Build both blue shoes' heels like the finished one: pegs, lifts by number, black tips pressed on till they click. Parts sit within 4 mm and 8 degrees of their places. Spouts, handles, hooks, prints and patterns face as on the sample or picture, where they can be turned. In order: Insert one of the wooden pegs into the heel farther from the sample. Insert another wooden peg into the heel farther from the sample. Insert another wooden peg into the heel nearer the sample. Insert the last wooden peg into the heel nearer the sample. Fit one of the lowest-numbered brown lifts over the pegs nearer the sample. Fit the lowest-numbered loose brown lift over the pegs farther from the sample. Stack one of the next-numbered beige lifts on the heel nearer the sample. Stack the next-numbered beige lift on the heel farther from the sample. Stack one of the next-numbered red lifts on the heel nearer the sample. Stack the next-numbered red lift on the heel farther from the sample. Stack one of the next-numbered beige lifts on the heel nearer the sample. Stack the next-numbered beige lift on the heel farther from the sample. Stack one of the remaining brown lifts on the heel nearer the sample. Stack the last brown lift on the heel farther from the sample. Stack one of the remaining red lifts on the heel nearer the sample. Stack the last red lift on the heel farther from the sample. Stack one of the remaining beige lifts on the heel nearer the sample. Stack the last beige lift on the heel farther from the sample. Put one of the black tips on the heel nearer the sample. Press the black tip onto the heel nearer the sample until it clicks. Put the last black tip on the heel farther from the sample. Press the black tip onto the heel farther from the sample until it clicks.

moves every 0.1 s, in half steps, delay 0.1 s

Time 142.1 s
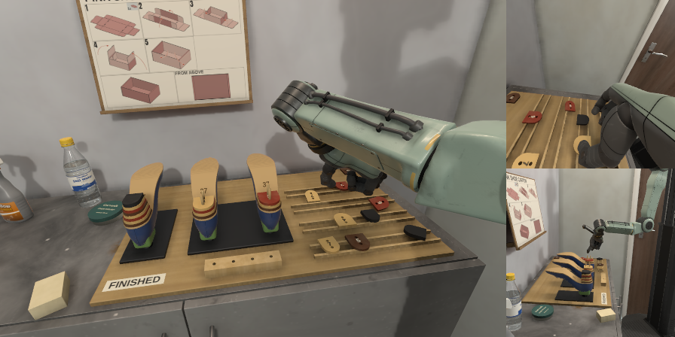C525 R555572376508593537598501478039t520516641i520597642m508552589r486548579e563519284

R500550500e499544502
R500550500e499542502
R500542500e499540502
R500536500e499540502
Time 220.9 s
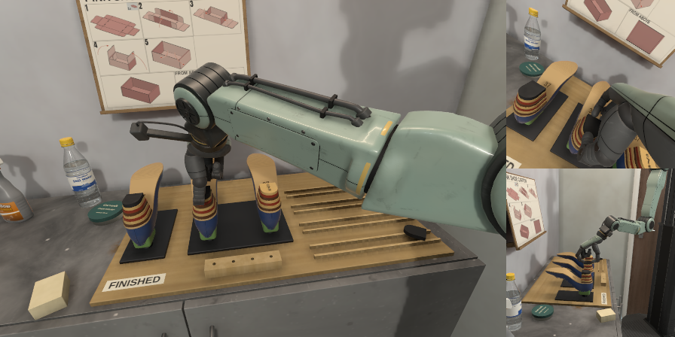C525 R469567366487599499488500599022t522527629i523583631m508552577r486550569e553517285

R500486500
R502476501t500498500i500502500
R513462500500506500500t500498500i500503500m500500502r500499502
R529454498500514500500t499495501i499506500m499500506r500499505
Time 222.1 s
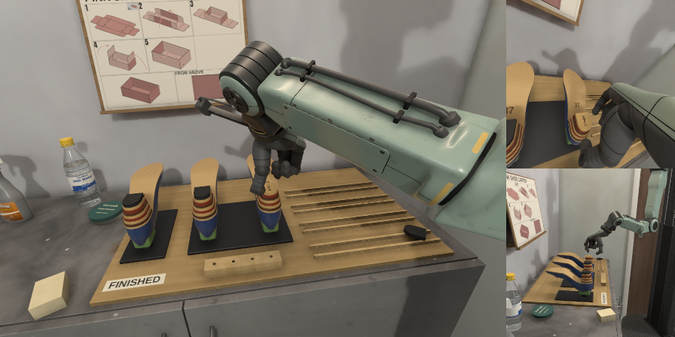C525 R510563365488599508559501581036t518518636i520594637m508552589r486548579e565519276

R622532494499564497500
R622534494499564497500
R621532496499566497500
R621532496499566497500
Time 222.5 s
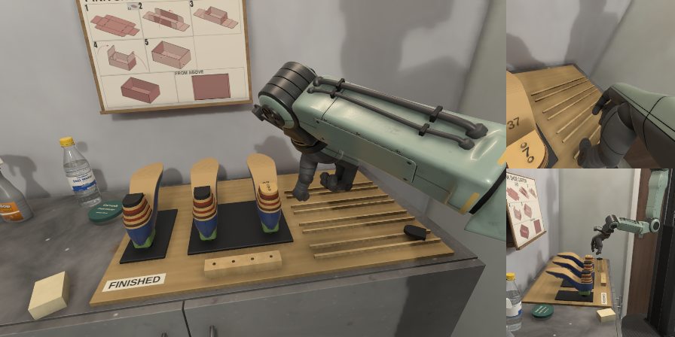C525 R537569364493599512590501544035t520518636i520594637m508552589r486548580e569520273

R622532494499564497500
R620532493499564497500
R619532495500564496500
R618532497500564496500
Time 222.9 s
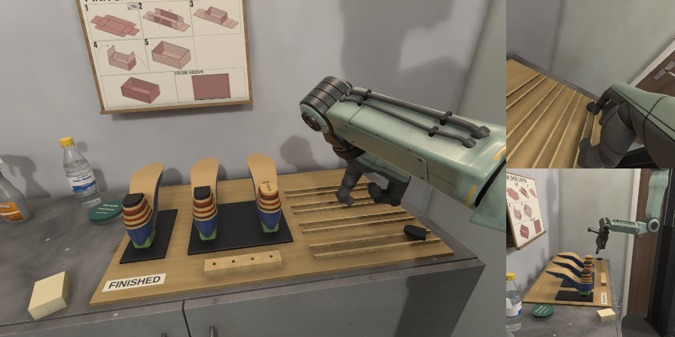C525 R563576364499599514600501496035t520518636i520594637m508552589r486548580e569520274

R609534497499560497500
R594538497499554497500
R572540498501544498500
R550540497501532498500
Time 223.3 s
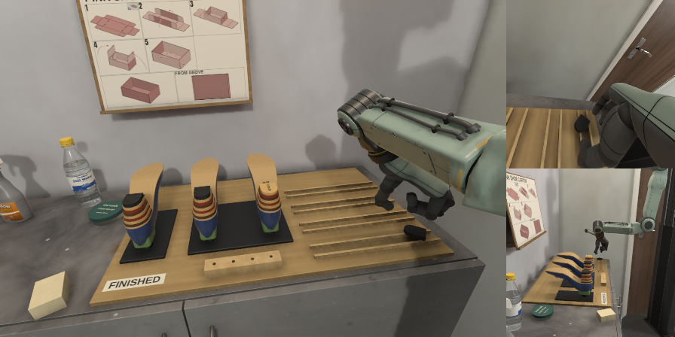C525 R586584363506599513589501455035t520518636i520594637m508552589r486548580e569519281

R528534497499518497500
R512526499
R503514499
R501504498500500500500
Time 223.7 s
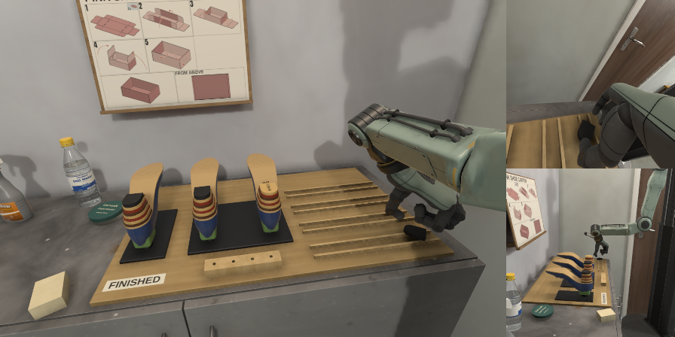C525 R591590363508599512583500445035t520518636i520594637m508552589r486548580e569519286

hold
hold
hold
R499524502t501502497i501498497
R501544503t502505493i502495494
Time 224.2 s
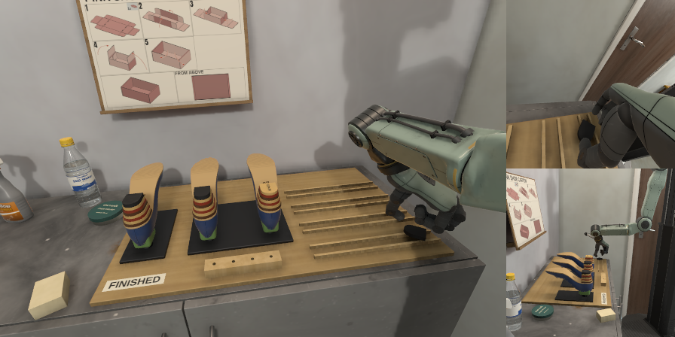C525 R591591363508599512583500445035t520518636i520594637m508552589r486548580e569519285

R502536501
R500520500t501504496i501496497
Rt500503499i500496499
Ri500496499
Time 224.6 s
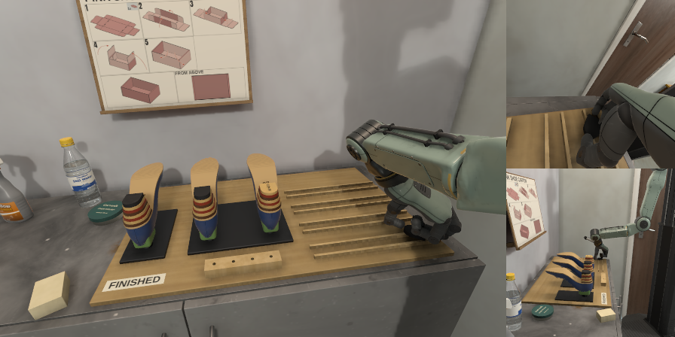C525 R591598363508599512583500445027t522524629i522588631m508552589r486548580e569518288

Ri500495500
Rt501502500i501495500
Rt500501499i500499500
Rt500504498i500498498m500500499r500500499
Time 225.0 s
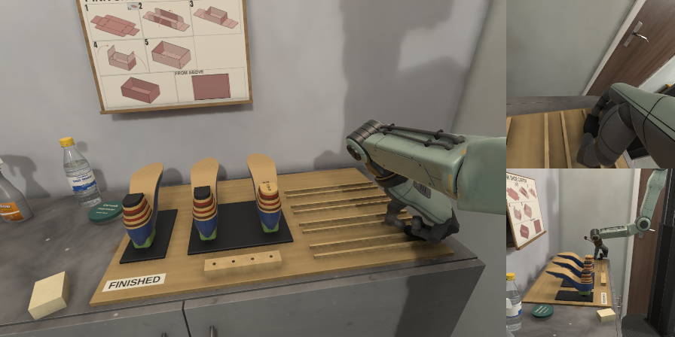C525 R591598363508599512583500445023t522525629i523584631m508552589r486548580e569518288

R497496501500498500500t501508497i501495497m500500496r500500496
R488476501500488500500t501509498i502492497
R473454501500476500500m500500496r500500496
R446444502500454500500t500509498i501491498m500500496r500500497
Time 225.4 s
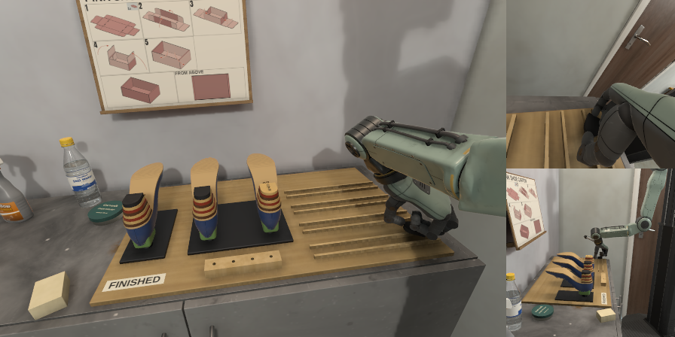C525 R589594363507599512587500450022t522527629i523584630m508552585r486548576e569519286

R422444506502434501500m500500496r500500497
R409450507500424500500m500500496r500501497
R402456508500422500500t501509497i501491497m500500496r500501497
R400460511502422501500
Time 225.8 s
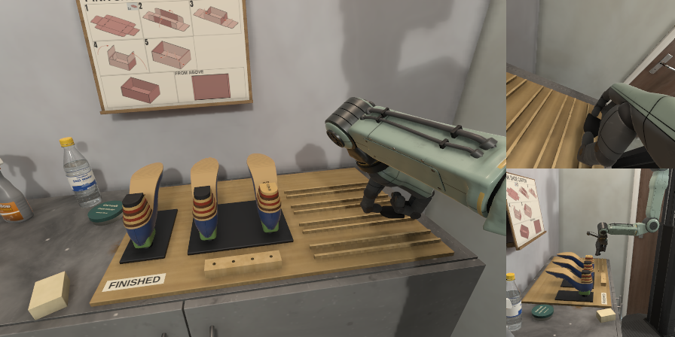C525 R572583364501599514600500498021t522527629i523584630m508552581r486549572e570520274

R400462511501422503500m500501497r500501497
R399460509499422502500
R399460509499422502500
R398460510501422503500m500501498r500501498
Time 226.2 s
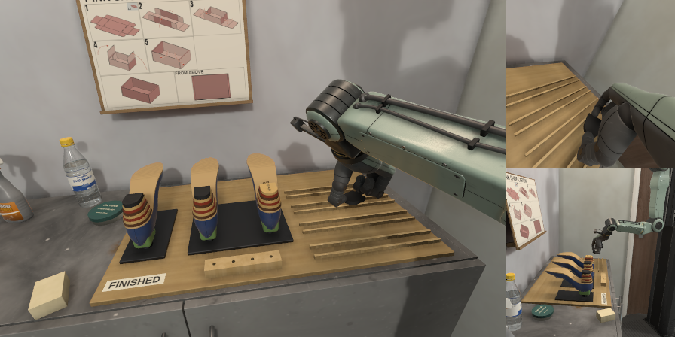C525 R552575366494599512588500547022t522527629i523584630m508553577r486550569e573520266

R397460512501422503500
R398460510501422503500
R400460511501422503500
R405464511501428503500
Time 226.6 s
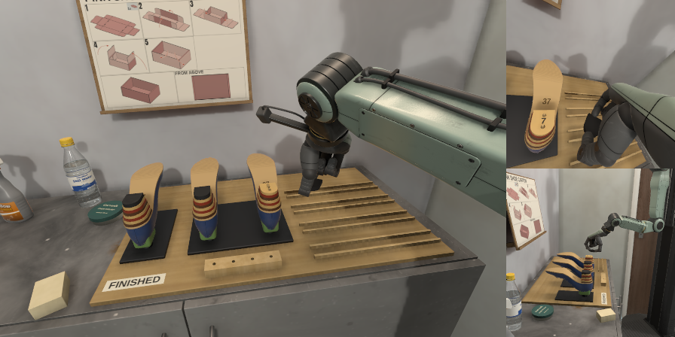C525 R530566368488599506547500588022t522527629i523584630m508554576r486551568e575520265

R412472510501434503500
R425488510501444503500
R444504507501458503500
R465516504501476503500
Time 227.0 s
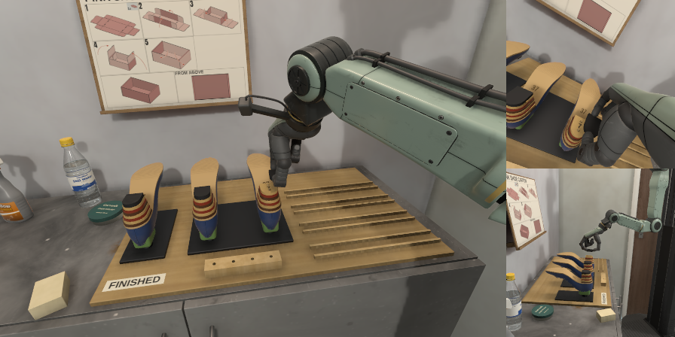C525 R509561370487599500495500600022t522527629i523584630m508554575r486551567e571520270

R484520501
R496514500
hold
hold
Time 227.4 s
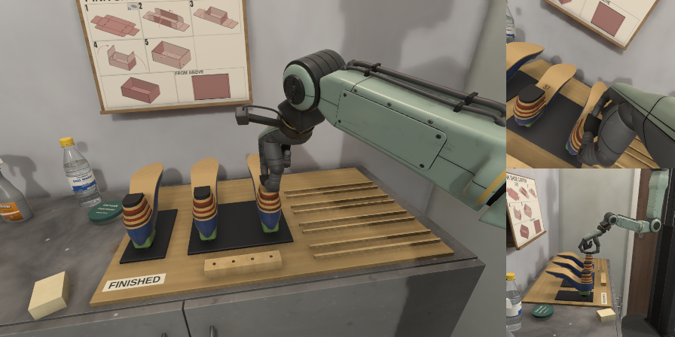C525 R506564370486599499489499599022t522527629i523584630m508554575r486551567e570520271

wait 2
R498504499498500499500
R499508497
R499510497
R498508499
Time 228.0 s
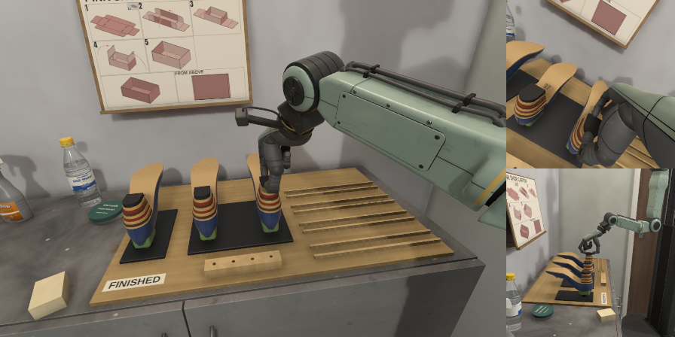C525 R506565370486599498489500599022t522527629i523584630m508554575r486551567e570520271

R500506500
R500506500
R500508500
R499510497
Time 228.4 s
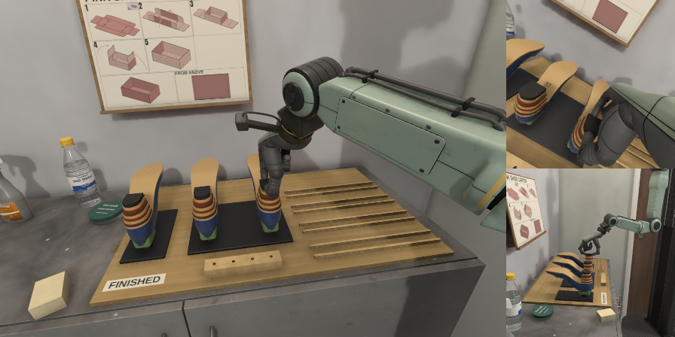C525 R506566370486599498489500599022t522527629i523584630m508554575r486551567e571520271

hold
hold
R501506498498500499500
hold
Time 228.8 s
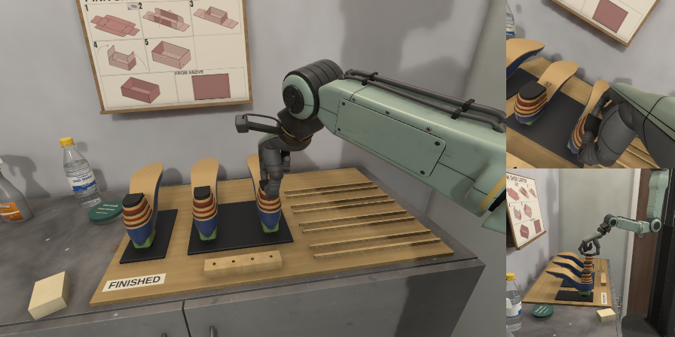C525 R506567370486599499489500599022t522528629i522584630m508554575r486551567e571520271

hold
R501502498t500506498i501492497
R501498498t500502499i500497499
R501496498t500499500i500501500
R499492497
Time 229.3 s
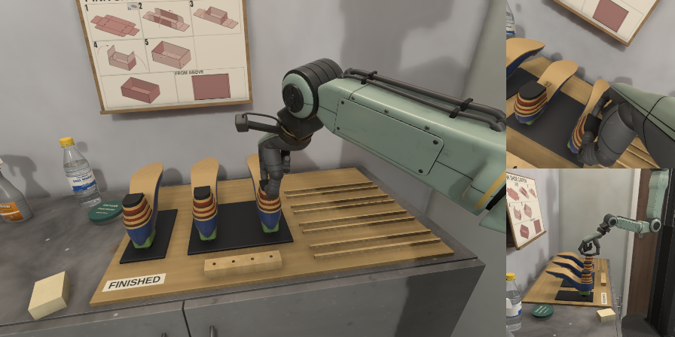C525 R506567370486599498489501599022t522528629i522584630m508554575r486551567e570520271

R501488498t500498500i500501500
R500484500t500498500i500501500
R500484500t500496500i500503500
R499488502i499504500m500499506r500498505
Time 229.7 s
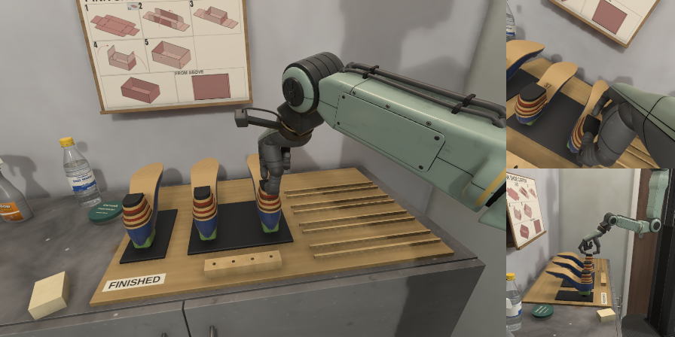C525 R506565370486599498489501599025t522526629i522586631m508554575r486551567e570520271

R499494502m500498509r500499506
Rm500499510r500499506
Rm500500507r500499507
Rm500500505r500499506
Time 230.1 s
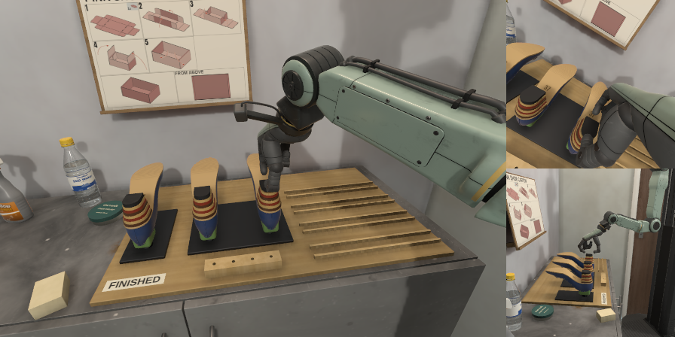C525 R506563370486599498489501599029t522523629i522590631m508552582r486550572e570520272

hold
Rt499500500m500500502r500500502
hold
hold
R500500500501500498500t500503500i500497500
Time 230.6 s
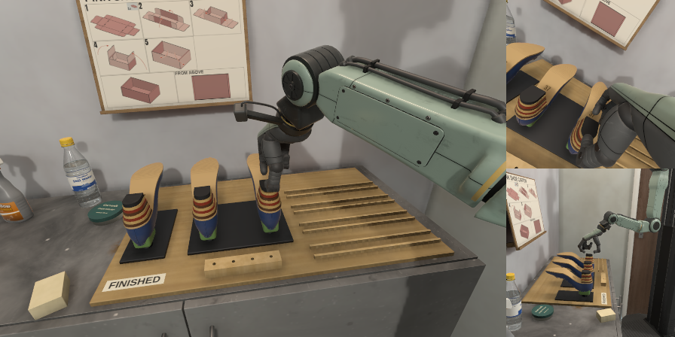C525 R506563370486599498489501599029t522523629i522590631m508552589r486549579e570520272

R502500501503500497500t501504500i501495500
R502502501504500495500
R501502498504500495500t501504500i501495500
R501502498503500497500t500504500i500495500
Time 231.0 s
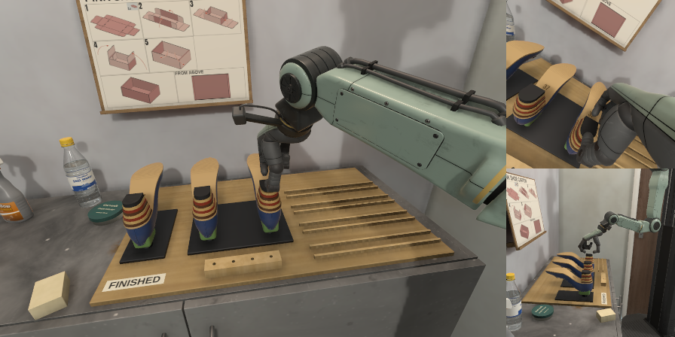C525 R506563370489599500489499599023t522526629i523585631m508552589r486549579e570520272

R502502501503500497500i500495500
R502502501504500495500t500503500i501495500
R502502501503500495500i501495500
R502502501502500496500t500503500i501495500
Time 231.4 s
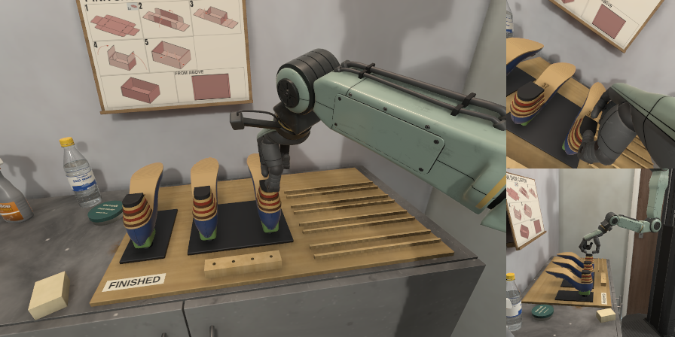C525 R506564370492600503489496599016t522531629i523579631m508552589r486549579e571520271

R502500501504500495500t500503500i500495500
R502502501504500495500t500504500i500495500
R502502501503500497500t500504500i501495500
R502502501503500497500t500504500i501495500
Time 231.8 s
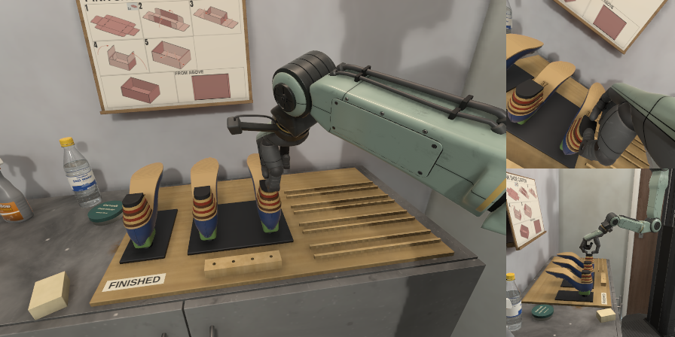C525 R507564371495600506488494599009t522534629i524573631m508552589r486549579e571520271

R503502499504500495500t500504500i501495500
R503502499503500495500t500503500i500495500
R500502500502500496500t499503500i500495500
R500504500t499504500i500495500
